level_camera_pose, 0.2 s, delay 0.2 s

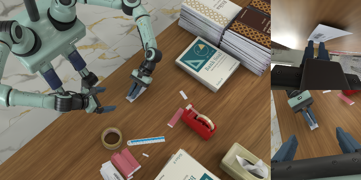R -120 1201 605, 71 59 38, 47 0 -88, 94. L -13 1318 684, -46 64 -62, 80 0 -60, 14. Camera 1340, 0 88 48, 100 0 0
R470800401571559538547500412094 L497830421454564438580500440014

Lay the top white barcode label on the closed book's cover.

L494831427462565434587500450014
